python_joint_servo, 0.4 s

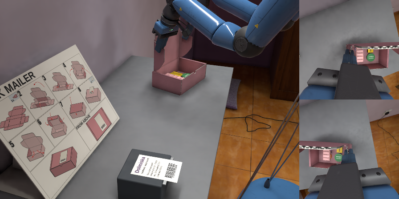R joints -10 24 88 1 -90 -4, 640 -107 182, 36 9 -93, 26 -97 0, 2. L joints -10 23 89 1 -90 -2, 635 111 182, 37 -8 -93, -21 -98 0, 2. Torso joints 739. Base. Camera -31 1074 575, 52 -71 -47, -80 -60 1
right.servo_j([-0.181, 0.413, 1.537, 0.026, -1.570, -0.074])
right.gripper.move(0.002)
left.servo_j([-0.180, 0.396, 1.562, 0.013, -1.573, -0.027])
left.gripper.move(0.002)
torso.move(0.739)
base.move(0.000, 0.000, 0.000)

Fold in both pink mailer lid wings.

right.servo_j([-0.253, 0.334, 1.613, -0.115, -1.486, 0.235])
right.gripper.move(0.000)
left.servo_j([-0.253, 0.326, 1.629, -0.124, -1.501, 0.272])
left.gripper.move(0.001)
